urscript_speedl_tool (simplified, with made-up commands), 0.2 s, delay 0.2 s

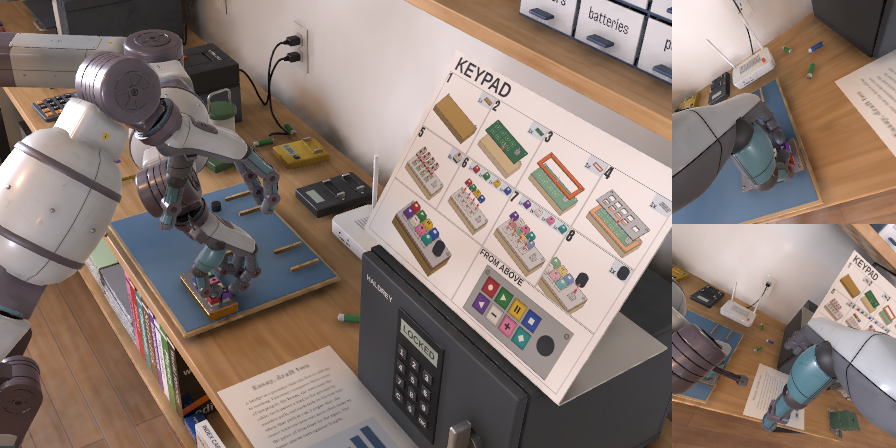R -163 678 1009, 0 100 0, 92 0 40, 119, tips 21 -14 152, 30 130 154, 6 130 155. L -186 961 1159, -15 98 -13, -78 -20 -60, 3, tips 24 -40 133, 27 -73 136, 9 -55 81. Camera 1018, 1 57 82, 100 -1 0

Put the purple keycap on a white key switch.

right: speedl(in_tool([0.000, 0.000, 0.000, 0.00, 0.00, 0.00]), a=5)
right: rq_move(0)
right: set_thumb([0.000, 0.000, 0.000])
right: set_index([0.000, 0.000, 0.000])
right: set_middle([0.000, 0.000, 0.000])
left: speedl(in_tool([0.001, 0.001, -0.008, 0.00, 0.00, 0.00]), a=5)
left: rq_move(248)
left: set_thumb([0.001, 0.017, 0.005])
left: set_index([-0.002, -0.015, 0.007])
left: set_middle([0.000, 0.000, 0.000])
